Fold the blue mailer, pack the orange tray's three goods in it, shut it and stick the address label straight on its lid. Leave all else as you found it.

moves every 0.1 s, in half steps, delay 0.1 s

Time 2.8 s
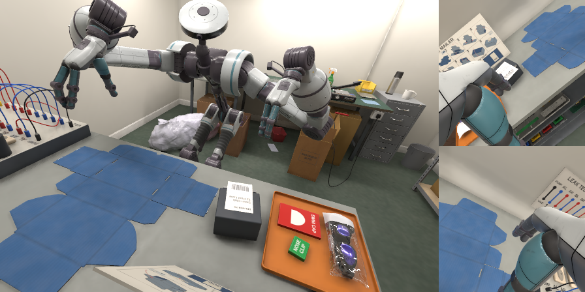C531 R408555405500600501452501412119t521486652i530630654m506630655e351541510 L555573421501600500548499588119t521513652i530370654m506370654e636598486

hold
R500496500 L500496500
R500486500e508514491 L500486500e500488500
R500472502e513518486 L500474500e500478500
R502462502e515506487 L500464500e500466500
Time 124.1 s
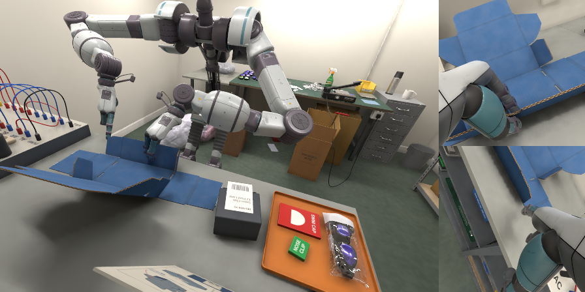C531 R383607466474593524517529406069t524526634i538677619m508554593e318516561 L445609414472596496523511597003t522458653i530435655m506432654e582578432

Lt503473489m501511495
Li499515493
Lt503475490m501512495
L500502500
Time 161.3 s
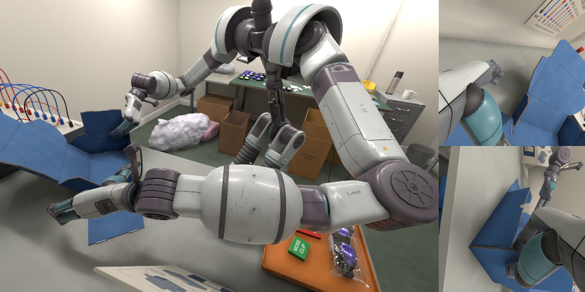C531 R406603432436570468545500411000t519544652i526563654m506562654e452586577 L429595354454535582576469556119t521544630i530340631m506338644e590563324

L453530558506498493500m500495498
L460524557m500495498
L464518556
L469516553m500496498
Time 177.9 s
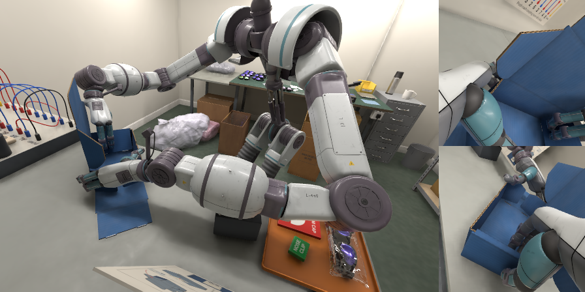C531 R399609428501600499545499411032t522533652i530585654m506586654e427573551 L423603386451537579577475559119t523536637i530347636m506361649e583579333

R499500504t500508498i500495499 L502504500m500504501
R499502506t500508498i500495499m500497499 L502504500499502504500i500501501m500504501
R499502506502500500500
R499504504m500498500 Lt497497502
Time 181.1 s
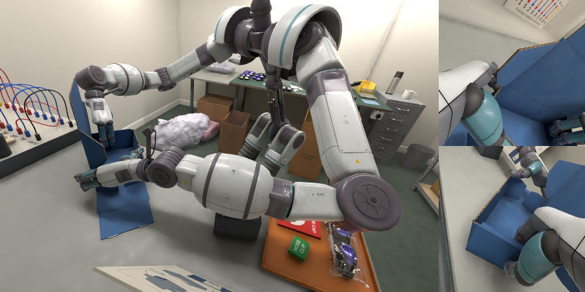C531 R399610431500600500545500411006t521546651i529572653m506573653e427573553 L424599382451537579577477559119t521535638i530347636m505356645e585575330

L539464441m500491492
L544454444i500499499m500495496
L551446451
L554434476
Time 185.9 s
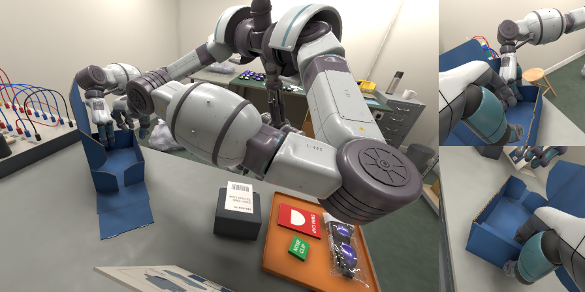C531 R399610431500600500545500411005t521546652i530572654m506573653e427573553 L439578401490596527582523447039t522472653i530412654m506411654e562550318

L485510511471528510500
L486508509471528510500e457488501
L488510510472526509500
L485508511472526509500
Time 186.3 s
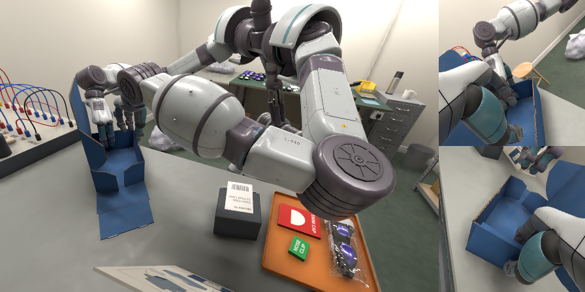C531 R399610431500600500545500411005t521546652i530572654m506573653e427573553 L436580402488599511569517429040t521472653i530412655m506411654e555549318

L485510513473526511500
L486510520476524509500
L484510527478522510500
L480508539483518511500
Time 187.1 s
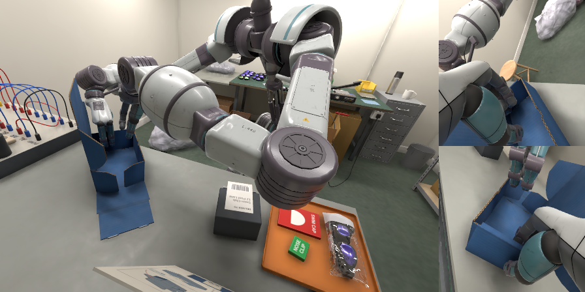C531 R399610431500600500545500411005t521546652i530572654m506573653e427573553 L428584414473595487544500410040t521472653i530412655m506411654e536550324

L473508570496506511500
L472508568496506511500
L474510566496506509500
L470510565496504507500
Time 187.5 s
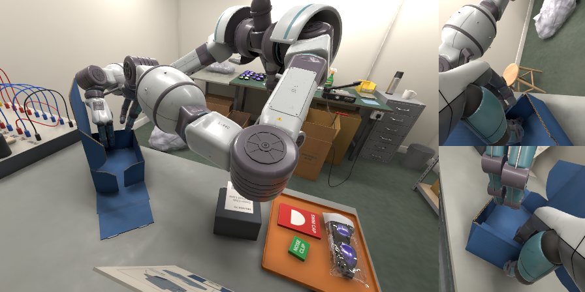C531 R399610431500600500545500411005t521546652i530572654m506573653e427573553 L421585428466593485540500408040t521472653i530412655m506411654e524554331

L471516563499502506500
L471520561
L473520554
L483514533
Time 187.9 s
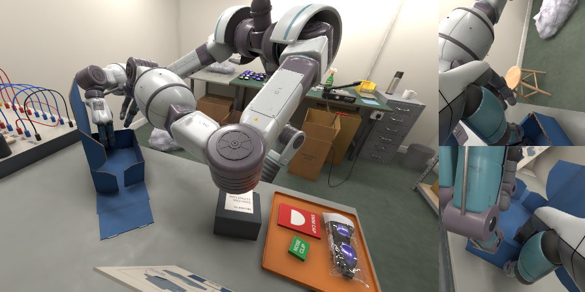C531 R399610431500600500545500411005t521546652i530572654m506573653e427573553 L415588442462591484538500408040t521472653i530412655m506411654e514558339

L494506511
hold
hold
hold
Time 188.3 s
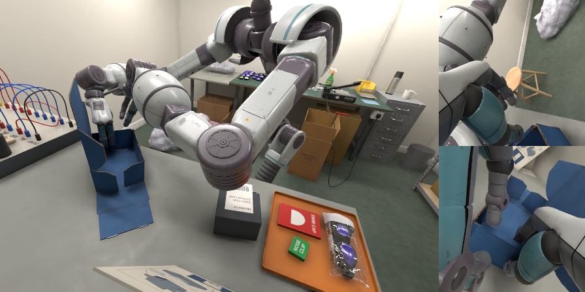C531 R399610431500600500545500411005t521546652i530572654m506573653e427573553 L412590446462591484539500408040t521472653i530412655m506411654e510560343

hold
L500500502
L502498502
hold
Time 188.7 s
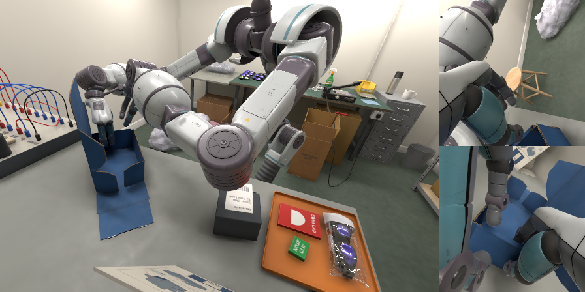C531 R399610431501600500545500411005t521546652i530572654m506573653e427573553 L413590446462591484538500408040t521472653i530412655m506411654e510560343

hold
hold
L500514500e500500498
L500526500
L498526500
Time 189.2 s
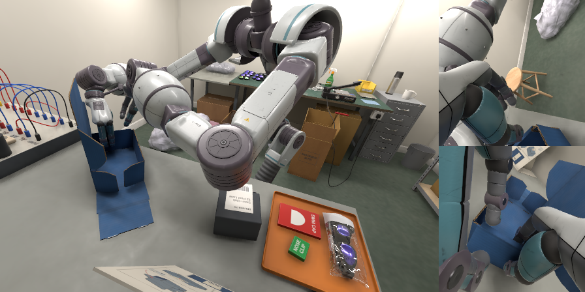C531 R399610431500600500545500411005t521546652i530572654m506573653e427573553 L413591446461591484538500408040t521472653i530412655m506411654e510560342

L498518500
L498524500
L496528499
Rt502507498i500496500 L495532497t504499501
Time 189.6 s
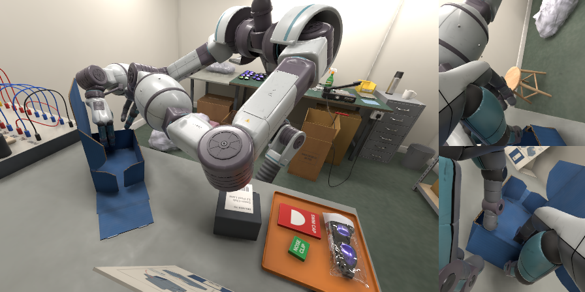C531 R399610431500600500545500411006t521546652i530572654m506573653e427573553 L413593447461591483539499408041t518473652i530412655m506411654e511561343

L493536494
L493540494t506499502
R498502500500500500500 L491544494t508498502
Rt503508498m500495499 Lt510498502
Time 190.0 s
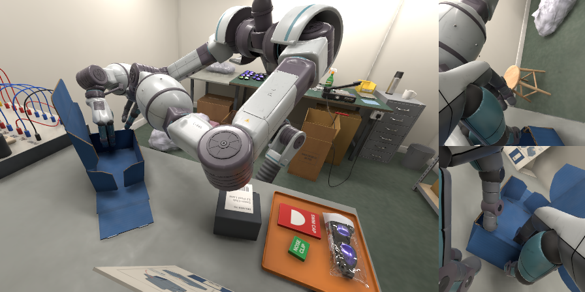C531 R399610431500600500545500411006t520546652i530572655m506573653e427573553 L414594447461590481539498408041t515473652i530412655m506411654e510561344

Lt512498502
Lt514498501
Ri500495498 Lt515498501
Lt516497501
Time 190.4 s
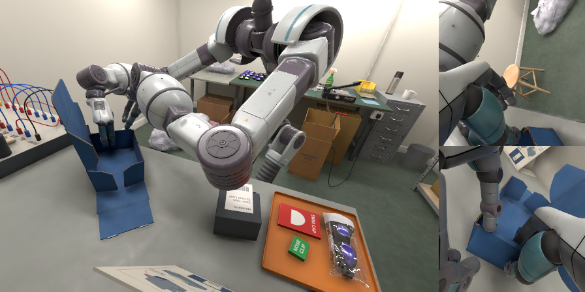C531 R399610431500600500545500411005t520546653i530572655m506572654e427573553 L414594447461590480540497408041t515473653i530412655m506411654e510561344

Lt517497501
Rt504509497 Lt517497501
L492536490t518497501
L492530490t519497501
R496502499 L494530491
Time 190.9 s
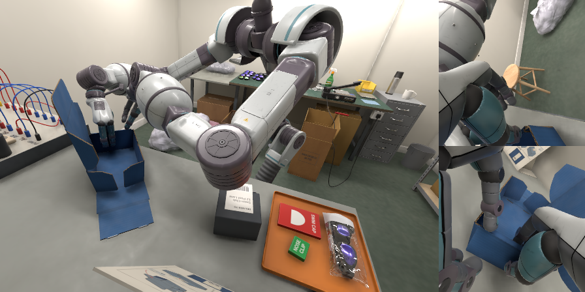C531 R399610431500600500545500411005t520546652i530571655m506572654e427573553 L414594447461590480539496408040t518472653i530412655m506411654e509561344

L495536493t518498500
L497542493
L495548495t518500500
hold
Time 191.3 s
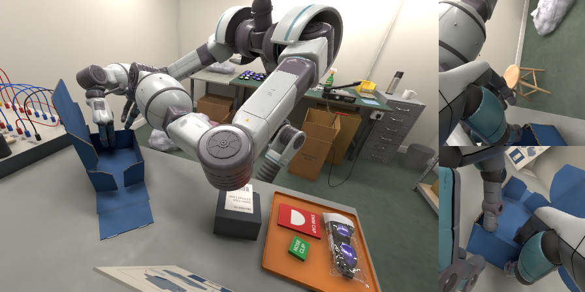C531 R399610431500600500545500411005t520546652i530571655m506572654e427573553 L413594446461590481539497408038t520470653i530412655m506411654e510561343

Lt519501501
L495548495
Lt520501501
hold
Rt505509498 Lt521501501
L495544495
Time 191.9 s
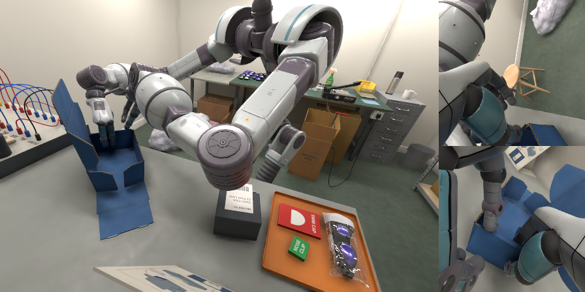C531 R399610431500600500545500411005t520546652i530571655m506572654e427573553 L413594446461590480539496408039t519471652i530412655m506411654e510561343

L495532495t522502501
L495518493
L498508491
L500502490
L504510493506500499500t513503501
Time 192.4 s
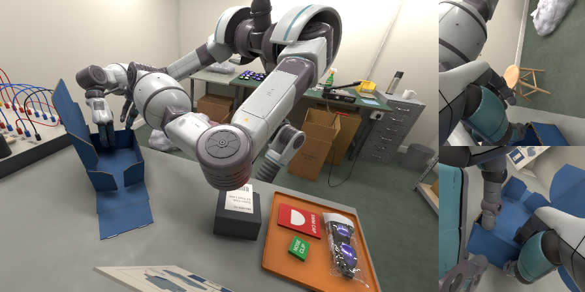C531 R399610431500600500545500411005t521546653i530572655m506572654e427573553 L413593445462590482538497408038t527471653i530412655m506411654e510560343

L505520497t511505500
L502526498t507505501
L500534498t505506501
L500538498t504506501
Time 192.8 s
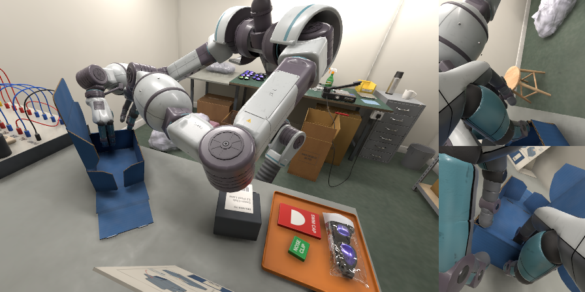C531 R399609431500600500545500411005t521546653i530572655m506572654e427573553 L413593445461591483538499407038t533471654i530412655m506411654e511560342

L498542498t503506501
L497542495t502506501
Lt501506501
Lt501506501
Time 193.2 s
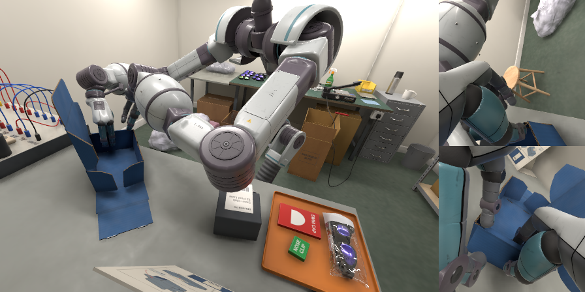C531 R399610431500600500545500411005t521546653i530572655m506572654e427573553 L414594445462591482538498408039t527472653i530412655m506411654e511561342

Lt498500500
R500502500 Lt496498500
Lt495497500
Lt494496499
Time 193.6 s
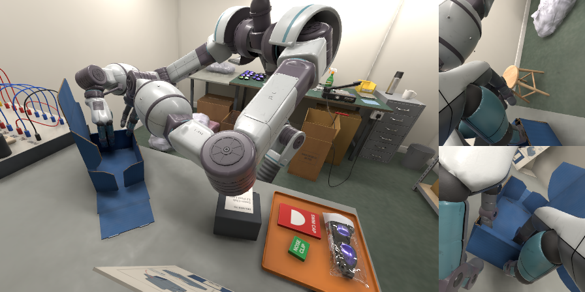C531 R399610431500600500545500411005t522546653i530571655m506572654e427573553 L413598444462591484538500408046t527478655i530412655m506411654e513563342

Lt494495499
Rt502505499i500498500m500498499 L501498496t496496499i500504500m500503500
Rt500501500i500501500m500499500 L506488491t498497499i500505500m500504500
Rt500499500m500501500 L506474489m500504500
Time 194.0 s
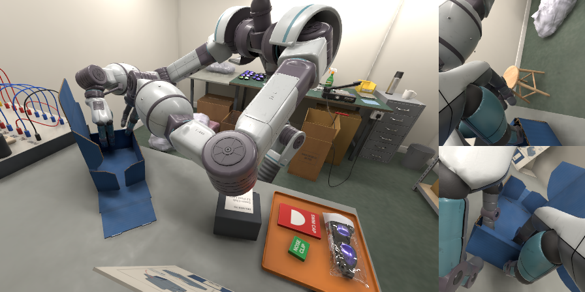C531 R399610431500600500545500411006t521546653i530571655m506572654e427573553 L413598444462591484538500408043t522475654i530413655m506412654e514563342

Ri500501500 L504460493t500495499m499500500
Rt501499500i500501500m500501500 L507452485502496498500t501487498i500506498m500502499e499470484
Ri500502500m500502500 L519454465505490495500t500497500i501500500m500502500
Rt501495500i500505500m500506500 L535462438506484489500t500501500i500499500m500499500
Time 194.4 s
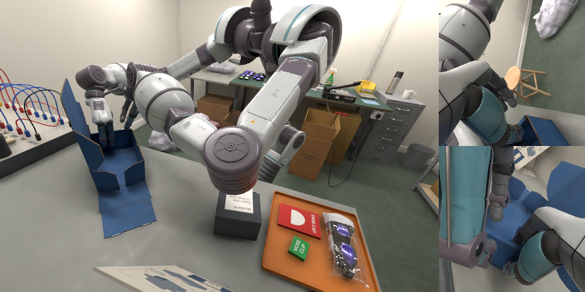C531 R399610431500600500545500411009t521544653i530573655m506574654e427573553 L415589441462591484540501408028t522466652i530420654m506415654e516557337

Rt500491500i500508500m500510500 L545470417509480486500t500497500i500502500m500502500
Rt500490500i500509500m500510500 L550472404511476484500t500501500i500499500m500500501
Rm500505501 L553476401511476484500t500498500i500501500m500501500
R500486500m500501500 L553476403511476484500t499502501i500497501
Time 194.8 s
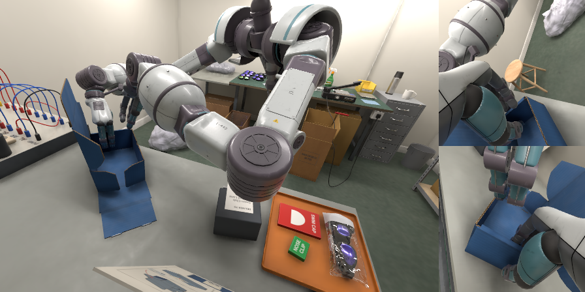C531 R399610430500600500545500411027t522535653i530581655m506584654e427573553 L425582423474596486554502416028t522466653i530419654m506416654e531553327

R500456500m500499500 L553476403512476482500e587464454
R500432500m500499500 L552476405512474482500
R500426500 L550474406513472484500
R504434501500504498500 L544480415515470485500
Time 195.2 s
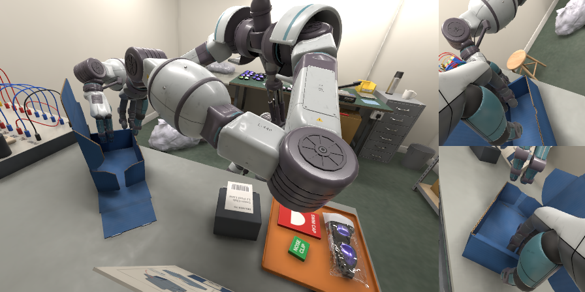C531 R399601430500600500545500411030t522533653i530583655m506584654e425570553 L436577405486598490567502426030t521468653i530417655m506416654e545547320

R511440498501510496500 L534480425519464486500
R521458498502524490500 L525482438525460487500
R531476496501538484500 L519484447527456489500
R540490494500548482500 L517484448528454491500
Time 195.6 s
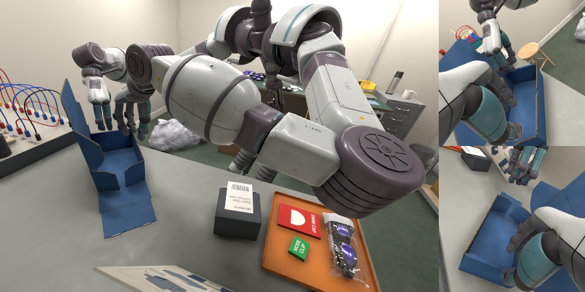C531 R401589430503600500537499407030t522533653i530583655m506583654e423567553 L444573390497600503584504446031t521468653i530417655m506416654e562543315

R546494493500552482500 L516484450528454491500e565480491
R546494495502552482500 L518486451528454491500
R546494495502552480500 L518486451528454491500
R544496493500552482500 L520486451528454491500
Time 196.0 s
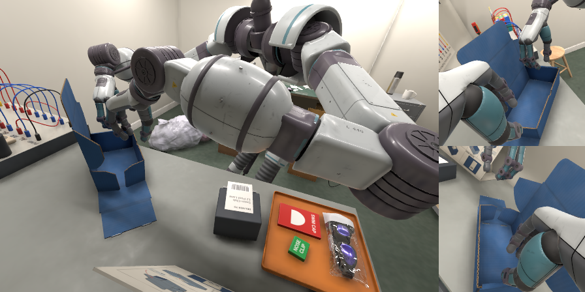C531 R411587429516599498500498400030t522533653i530583655m506583654e427570559 L448570380499597524597506478031t521468653i530417655m506416654e576540313

R541500490499552485500 L521486449528454491500
R537506487500550492500 L516490460520464494500
R534512484501548496500 L508496481509482496500
R530516482500546498500 L500500498502496498500
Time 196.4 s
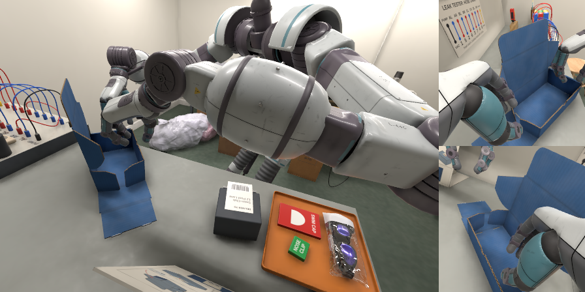C531 R421587426523597489458500409030t522533653i530583655m506583654e432575562 L452566370494591541599501513031t521468653i530417655m506416654e589535313

R527516479500546500500
R529518479500546500500
R531516478500548502500
R531516478502548502500
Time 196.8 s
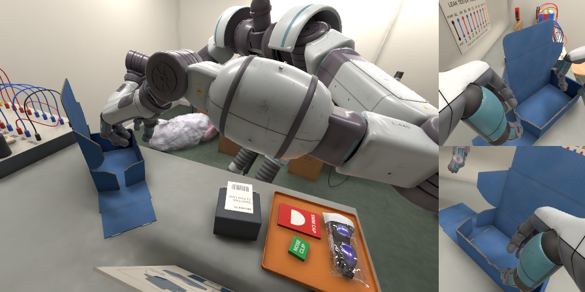C531 R426589422520596482432500426030t522533653i530583655m506583654e435581558 L451566370494591542599501513031t521468653i530417655m506416654e589535313

R529514477502546500500e518544440
R522514484502536500500e514532450
R512508492502518502500
hold
